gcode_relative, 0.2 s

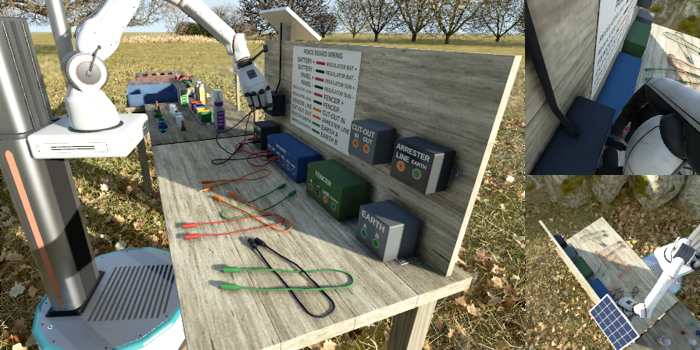R 668 265 188, 28 26 -92, 25 -95 -19, 9, tips 24 45 154, 25 89 157, 9 62 103, -14 57 92, -31 57 81. Base. Camera 548 -1085 495, 7 91 -42, 100 -7 0

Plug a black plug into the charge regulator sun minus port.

G91 G1 X-0.6 Y0.0 Z-0.1 A0.0 B0.0 C0.0 S8.2
M100 (little) -0.5 -1.1 1.6
